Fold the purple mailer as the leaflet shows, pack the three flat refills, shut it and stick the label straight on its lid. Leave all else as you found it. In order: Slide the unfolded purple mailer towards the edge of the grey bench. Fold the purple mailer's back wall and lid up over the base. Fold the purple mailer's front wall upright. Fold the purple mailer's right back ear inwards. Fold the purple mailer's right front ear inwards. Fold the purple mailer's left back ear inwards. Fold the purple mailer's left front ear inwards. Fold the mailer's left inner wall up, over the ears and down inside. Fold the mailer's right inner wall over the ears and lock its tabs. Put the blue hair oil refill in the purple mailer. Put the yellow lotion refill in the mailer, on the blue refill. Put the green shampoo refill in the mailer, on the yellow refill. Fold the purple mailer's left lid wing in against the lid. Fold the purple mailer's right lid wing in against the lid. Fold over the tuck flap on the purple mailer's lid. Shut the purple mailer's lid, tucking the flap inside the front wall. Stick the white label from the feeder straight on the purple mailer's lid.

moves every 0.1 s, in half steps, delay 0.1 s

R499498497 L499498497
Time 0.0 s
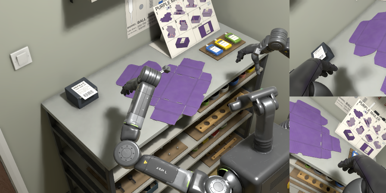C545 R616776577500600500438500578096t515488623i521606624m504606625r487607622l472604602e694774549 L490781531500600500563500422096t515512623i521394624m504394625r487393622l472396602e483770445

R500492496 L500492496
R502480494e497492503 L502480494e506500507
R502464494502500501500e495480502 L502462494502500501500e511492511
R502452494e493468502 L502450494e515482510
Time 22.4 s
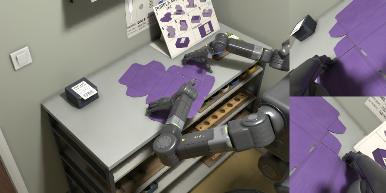C545 R568824632499600501412499548096t515469612i521624612m504626613r487625610l471620590e664787599 L521824546500600500588500452096t515531612i521376612m504374612r488375609l471379589e520780458

R546502456499518499500t500501501m500497502 L495498487500518500500
R551502451499520499500i500499501 L494498486499520499500
R550502449499520499500m500496502 L492498488499518499500m500503502
R550502449499520499500 L494498489500518500500m500503502
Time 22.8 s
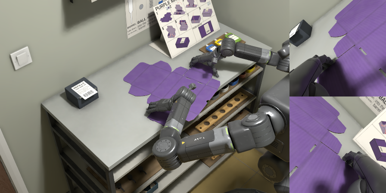C545 R578824622499600501420499560096t515470612i521624612m504625614r487625610l471620590e674791598 L520824544499600500580500440096t515531612i521376612m504376613r488375609l471379589e519778452

R548504449499520499500 L495500490501518499500
R546504447499520499500m500497501 L497500492501520499500
R547504446497518497500t501500500 L497500492499520499500
R546504447497518497500 L498500493499518499500m501502501
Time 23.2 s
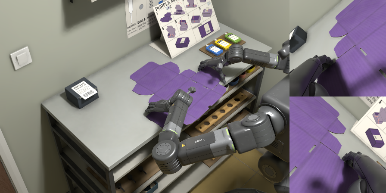C545 R586824613499600501428499569096t515470612i521624612m504625613r487625610l471620590e681794596 L519824542499600500572501431096t515531612i521376612m503376613r488375609l471379589e519776447

R541502453500518497500e522508493 L501500496499516499500
R528492466500512497500m499496501 L501490499499512499500m502502501
R514472485497506497500 L499470501
R503464500m500499501 L496462504500502500500
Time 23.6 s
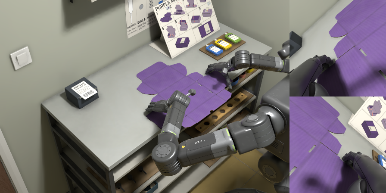C545 R591821606500600500434500575096t515470612i521624612m504622614r487625610l471620590e684795596 L518821542500600500566500425096t515531612i521376612m505378614r488375609l471379589e518775445

R499474501m500502500 L499474504m500499499
Lm499498499
R501496499 L501496499
hold
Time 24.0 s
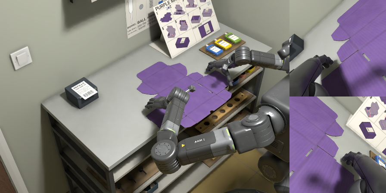C545 R591820606500600500434500575096t515470612i521624612m504624614r487625610l471620590e683794596 L518819542500600500566500425096t515531612i521376612m504376613r488375609l471379589e518774446

R497496494t500503502i500497502m500498502r500497502l501499501 L500496497503500497500t500501499i500499499m500499499r500499500l500499499
R480494468i500497501m500499500 L490484496506502484500
R461492439t500501501i500497502m500498502l501497503 L477470492510504471500t500502498i500498499m500498499r500498499l500499499
R449490420t500503502i500497503m500496503r500496503 L470460488514506464500i500499499
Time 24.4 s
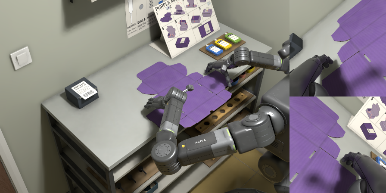C545 R587819601500600500434500575096t515472614i521621614m504622615r488622611l472618592e678796595 L517816542510599503565496424096t515532611i521375611m504375612r488374609l470378588e518772442

R447490416i500497503m500495504r500496503l500495504 L468458487516506463500t500502497i500498498m500498498r500498498l500499498
R449490417t500503501i500495503m500495503r500496503 L470458488516504463500t500501498
R449490420t500503502i500494504m500494504r500496503l500496504e419508479 L470458491516504463500t500501498i500498498m500498498r500498498l499498497
R449490420t500503502r500496503 L473462491514504461500i500499499
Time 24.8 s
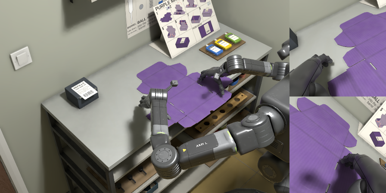C545 R575817582500600500434500575096t515476616i521615619m504615621r488617616l472612597e662799591 L510807540539591514559487420096t515534608i521373609m504372610r487371607l471379588e518768436

R449488420500498500500t500503502i500495503m500495503r500495503l500496503 L473462494515504460500t500501499i500499499m500498499r500499498e500492492
R449488420t500503502i500496502r500495503 L477466495514502461500r500499499l499497496
R450488421t500504502i500495503m500495503r500495503l500495503e422490469 L480470498514500461500t500501499i500499499m500499499r500499499
R450492421t500504502r500496503e426472480 L485478502513500460500l499497496
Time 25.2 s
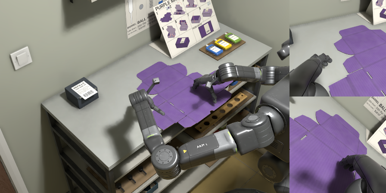C545 R564815565500600500434500575096t515481619i521610622m504610624r488610620l472607600e645799584 L506801539563575521553479418096t515535607i521372608m504371609r487370605l470378587e518768436

R453496427t500506503i500495503m500495502r500495502l500496503e430458490 L485480505511498461500
R457510438r500496501e439458492 L486482506510496463500
R461522453t500504502i500496501m500497500r500497501l500498502e454476488 L489486506508494461500t500501499i500499499m500499499r500499499l499497496
R473530470t500504502e475496483 L490488507510494460500
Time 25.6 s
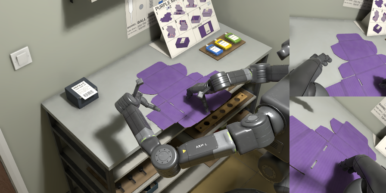C545 R556817555501600500434500575096t515486622i521603625m504605625r488606621l472604602e633792582 L503797541578557527549472417096t515535607i521371607m504370609r487370605l470378587e518771440

R487532485t500504502m500499500e492508485 L493490510510494460500
R497522494t500504501i500501500m500498501 L493490513508494461500
Rt500508502i500499500m500498501 L493494513507492460500
Rt500501500i501505498m501501501 L493496513507492460500
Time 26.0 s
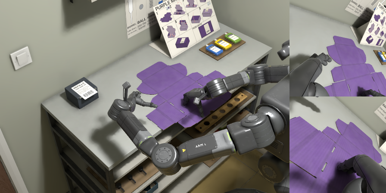C545 R553821553499600501434498575096t515491624i520600626m503604625r488605622l472603603e632792580 L502795543589531534544464418096t515536606i521370607m504370608r487369604l470377586e519775446

R503510500499500499500t500499500i501505498 L493496513507492460500
R506512497507500507500t500497499 L495496514507492460500
R508516497516498515500i500501500m502501501 L495498514507492460500
R508516497522498520500t500498499 L498498514507492460500
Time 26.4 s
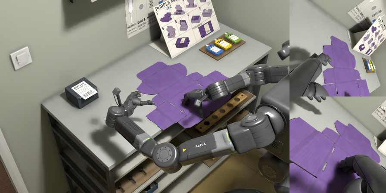C545 R553822553493599508434490575096t515490623i521605624m503605625r488605622l472603603e633794580 L500793546592504540537457418096t515536606i521370607m504370608r487369604l470377586e520780450

R508514497523498522500 L501496514506492462500
R508514494523500522500t500499500 L501496514506492462500
R507514495523500522500m501500501 L501496517507492460500
R507514498525500523500t501500500e506508500 L501498517507492460500e519536518
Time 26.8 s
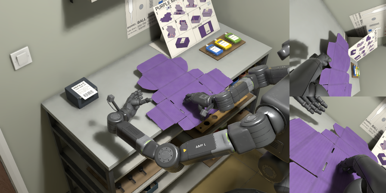C545 R554823552478594525438467571096t515489623i521605625m504606625r488605622l472603603e635796580 L500792549587477544529451418096t515536606i521370607m504370608r487369604l470377586e522785454

R507516498525498523500t501500500e506506500 L505496521506492462500e523540519
R506516500523498522500e504508496 L518498533506498464500e524540527
R504516501522500520500m501498500e504510493 L534496545505504472500e521530536
R503512503515500514500t501500500 L546498551502506483500e517522532
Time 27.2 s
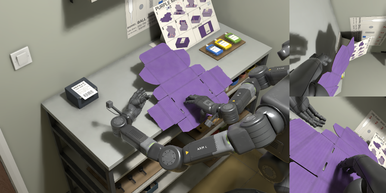C545 R554825552463584540445446563096t515489623i521605625m504606625r488605622l472603603e635797579 L502791555577455544518449416096t515536606i521370607m504370608r487369604l470377586e527793459

L550498552501506493500e515514525
Rm500497501 L553500549e511512521
L554500550500504500500
L553498549500506500500
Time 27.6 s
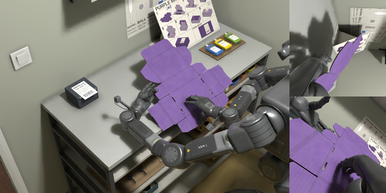C545 R554825552461582543446442561096t515489623i521605625m504606625r488605622l472603603e635797579 L513791565577452541513449415096t515536606i521370607m504370608r487369604l470377586e530795464

Rt500501500 L550498546499506501500
Rm500496500 L534498531
hold
Rt500502500 L503498503500500500500
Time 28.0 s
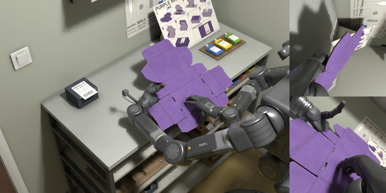C545 R554825552461582542446442561096t516489623i521605625m504605625r488605622l472603603e635797579 L519791571579452539511448415096t515536606i521370607m504370608r487369604l470377586e531796468

Rt500504500m501496501
Rt500505501
hold
Rt499500501i500501499m501496501
Rt499506502i500497501m500495501 L503500503
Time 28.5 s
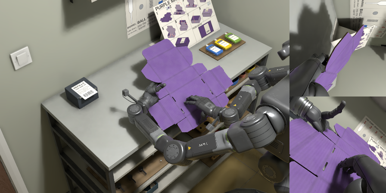C545 R554825552461582542446442561096t516490623i521604624m504606625r488605622l472603603e635797579 L519791571579452539511448415096t515536606i521370607m504370608r487369604l470377586e531796468

Rt500514502i499493502m500493501
Rt500518503i499490503
R502504504t500513503i500494502m501494501
Rt500503501i500499500m501496501
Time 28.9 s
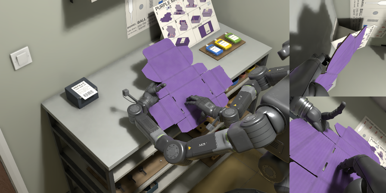C545 R554825552460581542446442561086t515501626i521599626m503605625r488605622l472603603e635797579 L519791572579452539511448415096t515536606i521370607m504370608r487369604l470377586e531796468

Rt500498500i500501500m501497501
R500506506494500495500t500494499i500503499m500498501 L503502497505502507500
R497506509484500485500t500494499i500504499m500499501 L507506493513504518500
R496508510478500477500t500494499 L511510491519504526500
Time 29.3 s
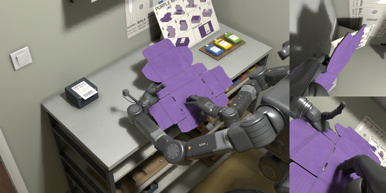C545 R554825552463584539444446563090t515497626i520599626m503604625r488605622l472603603e635797579 L520792571582455537513452413096t515536606i521370606m504370608r487369604l470377586e531796469

R496508513473500473500t500495499i501504499 L512512490521504530500
R496510513471500473500t500496499 L512516490520506532500i500502502
R496512513469500471500m501499501 L512518490520506535500
R496514513469500471500t501497499e499492507 L514520488518508533500i500505504
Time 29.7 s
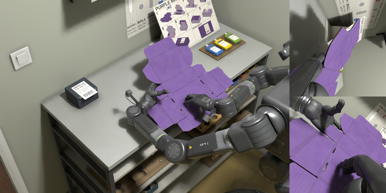C545 R554823552478595523437469571096t514493624i521603625m503605623r488605622l472603603e635796580 L523796567592472528519471406096t515536606i521367604m504370608r487369604l470377586e532797471

R498514511471498470500e496490507 L514522485517508535500
R498516511469498471500i500501500e496494504 L514522485514508535500i500506505
R499516510471498473500m501500502e499498501 L512524484514510535500
R500518508472500474500e499498499 L512522484510512536500i500506504
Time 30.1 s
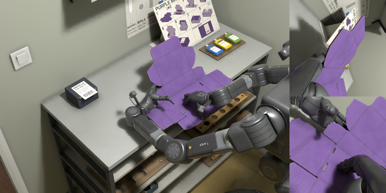C545 R553822552493599508434489574096t515491624i521602625m503604623r488605622l472603603e633793581 L525802563598492520519485403096t515536606i521370607m504370608r487369604l470377586e532797470

R502518507477500478500 L511520485506514535500
R503520506479498481500t500499500 L509516484501514537500
R504524504482498484500 L508514483497516535500
L506504481494516536500
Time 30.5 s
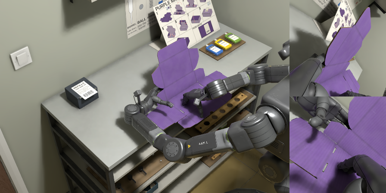C545 R553821553499600500434499575096t515490624i521602625m503604623r488605622l472603603e631792581 L527806559598517511513490401096t515536606i521371607m504370608r487369604l470377586e529793469

R506528503491500492500 L506498484489518533500
R507530501494500492500t500499500 L506492484486518533500e473462491
R507530501495498493500i500502499m502500503 L505490486486518533500
R507530501496498496500i500503499 L505492486487520532500
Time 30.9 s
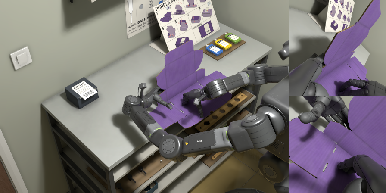C545 R553821553498600503434496575096t515490624i521602625m503604623r488605622l472603603e631792580 L528805555592539497504484401096t515536606i522370607m504370608r487369604l470377586e525787468

R507530501497500497500m502500504 L506496484491522530500
R507530501499500499500 L505502483495526528500
R507532501501498501500t501499500i500502499m502501504 L501506484500530527500
R507532501504498504500i499500500 L500508489499530524500
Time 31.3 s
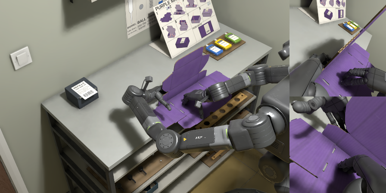C545 R553822552492599509434488574096t515489624i521604625m503604625r488605622l472603603e632793580 L528806551580556481490482402096t515536606i522370607m504370608r487369604l470377586e523782470

R506532503507498504500i500499500m503501503 L500508489499530524500
R503532503509500505500i500501500 L501508490498528526500i498504502
R503532503507500507500 L500506492500528527500
R504532501509498508500m502501501 L498508493500530527500
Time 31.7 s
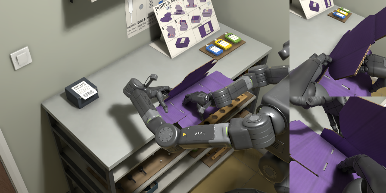C545 R553823552485597517436477573096t515489623i521604625m504606627r488605622l472603603e634795580 L527808549566568469476479405096t515536606i522371607m504369608r487369604l470377586e522778473

R503530503510498510500m502499500 L498514493501530525500i498503502
R503528503512498508500e510506501 L500516494501530525500
R502524504510500507500m501497500e507504501 L498518496502530524500
R502522504507500507500t500501500m501496500e507506501 L499516499505530524500i498502502m500501501
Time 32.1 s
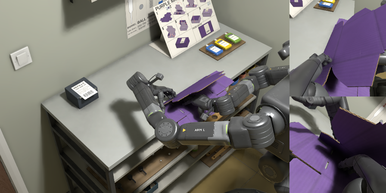C545 R553826553477594527438465570096t515489623i521605625m505607626r488605622l472603603e635796580 L526810547546579459461476411096t515536606i521372608m504369607r487369604l470377586e522775477

R502520504507500507500m501495500 L499520499507530525500
R503518506509498508500 L501524499505528527500i499502502
R502518504512498508500m500494501 L503532497505528527500m500502502
R502516504510500507500 L507532495499524521500
